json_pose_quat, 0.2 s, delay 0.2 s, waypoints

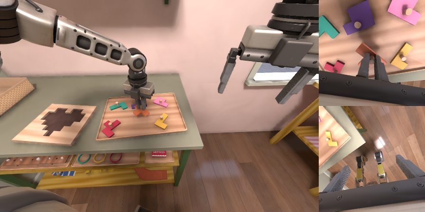R 391 -99 1093, 0 0 -100, 0 -100 0, 110. L 465 223 890, 1 0 -100, 0 -100 0, 13. Base. Camera 119 26 1251, 70 23 -68, 31 -95 0
{"right": {"position": [0.391, -0.099, 1.093], "rotation": [0.000, -1.000, 0.001, 0.000], "gripper": 0.110}, "left": {"position": [0.465, 0.223, 0.890], "rotation": [0.001, -1.000, -0.001, -0.003], "gripper": 0.013}, "base": [0.000, 0.000, 0.000]}

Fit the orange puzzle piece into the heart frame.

{"left": {"position": [0.432, 0.302, 0.908], "rotation": [-0.001, -0.995, -0.099, 0.000], "gripper": 0.010}}
